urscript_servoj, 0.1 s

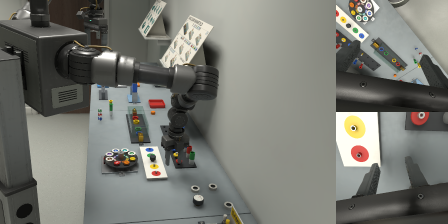R joints 87 48 -123 109 -56 -13 -102, 431 -347 72, 0 1 -100, 94 -34 0, 47. L joints 138 12 -85 125 -69 45 -146, 313 52 503, 0 0 -100, 0 100 0, 110. Torso joints 885. Base. Camera -480 -1148 808, 67 63 -39, 70 -71 7
servoj([1.5153, 0.8307, -2.1539, 1.9071, -0.9765, -0.2297, -1.7775]) # right
rq_move(146) # right
servoj([2.4056, 0.2090, -1.4911, 2.1819, -1.2098, 0.7923, -2.5515]) # left
rq_move(0) # left
set_torso([0.885])
set_base([0.000, 0.000, 0.0000])

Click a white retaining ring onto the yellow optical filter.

servoj([1.5169, 0.9071, -2.1586, 1.7642, -0.9478, -0.1452, -1.9392]) # right
servoj([2.4054, 0.2106, -1.4916, 2.1830, -1.2102, 0.7923, -2.5524]) # left
set_base([0.000, 0.000, -0.0001])
